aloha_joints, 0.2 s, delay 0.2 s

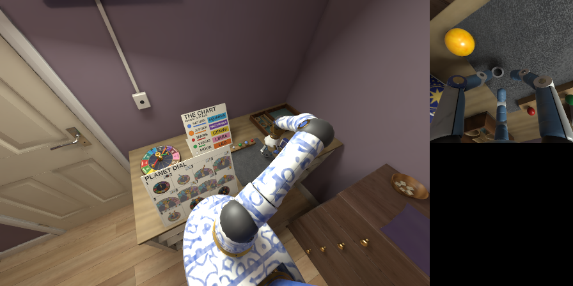R joints 83 59 35 84 -39 50 -62, 327 -468 62, 1 1 -100, 89 46 1, 37, tips 0 -27 147, 23 13 147, -23 13 146. Torso joints 588. Base. Camera 7 111 809, 56 -33 -76, -50 -87 0
[1.444, 1.023, 0.614, 1.463, -0.683, 0.878, -1.086, 0.26, 0.000, -0.027, 0.147, 0.023, 0.013, 0.147, -0.023, 0.013, 0.146, 0.588, 0.000, 0.000, 0.000]

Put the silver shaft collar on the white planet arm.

[1.451, 1.039, 0.605, 1.441, -0.684, 0.879, -1.098, 0.26, 0.000, -0.026, 0.146, 0.023, 0.013, 0.146, -0.023, 0.013, 0.146, 0.588, 0.000, 0.000, 0.000]
